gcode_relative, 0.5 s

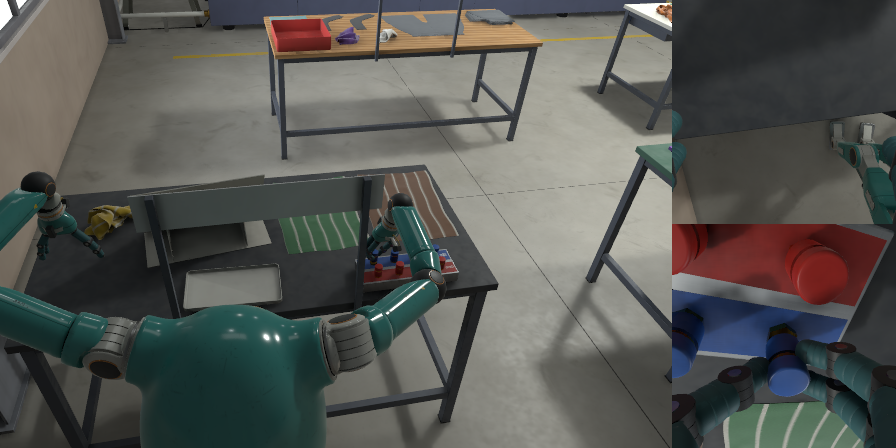R 595 -353 83, 17 23 -96, -47 87 13, 15, tips 0 -16 145, 12 16 146, -12 16 146. L 373 485 266, 13 0 -99, 0 -100 0, 126, tips 0 75 145, 12 -74 147, -12 -74 147. Base. Camera -686 -185 1214, 78 -2 -62, -1 -100 3

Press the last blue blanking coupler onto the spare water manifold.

T1 G91 G1 X0.1 Y0.1 Z-4.4 A0.0 B0.0 C0.0 S0.0
